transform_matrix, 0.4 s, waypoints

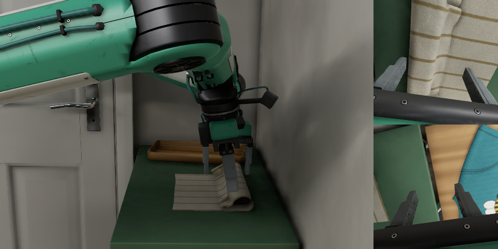R 645 -110 1005, 16 -6 -99, -34 -94 0, 60. L 763 175 918, 0 1 -100, -94 33 0, 92. Base. Camera 265 -937 1332, 32 92 -24, 94 -33 1
right matrix: 0.926 -0.342 0.163 0.645 -0.337 -0.940 -0.056 -0.110 0.172 -0.003 -0.985 1.005; gripper: 0.060
left matrix: -0.333 -0.943 0.004 0.763 -0.943 0.333 0.007 0.175 -0.008 -0.001 -1.000 0.918; gripper: 0.092
base: 0.000 0.000 0.000

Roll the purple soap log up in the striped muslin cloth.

right matrix: 0.926 -0.342 0.163 0.645 -0.337 -0.940 -0.055 -0.110 0.172 -0.004 -0.985 1.005
left matrix: -0.332 -0.943 0.004 0.763 -0.943 0.332 0.007 0.176 -0.008 -0.002 -1.000 0.919
